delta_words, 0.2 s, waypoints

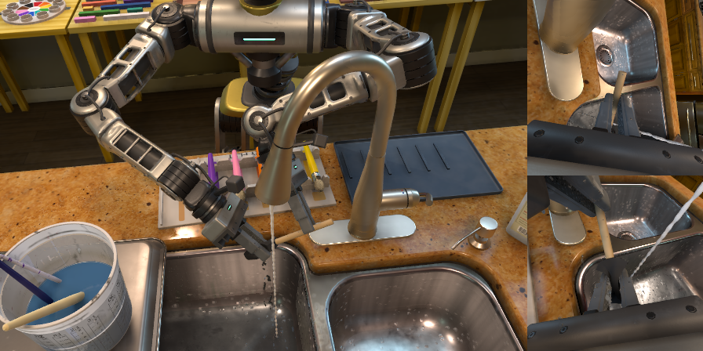R -26 691 487, 73 59 -35, -16 -35 -92, 15. L 57 630 498, 39 67 -63, -28 -57 -78, 10. Base. Camera 1626, -3 71 71, 100 4 0

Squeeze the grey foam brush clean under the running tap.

R right 2 down 5 near 5 tipaway 0 close 3 L right 1 down 5 near 6 tipaway 0 close 10 B500500500
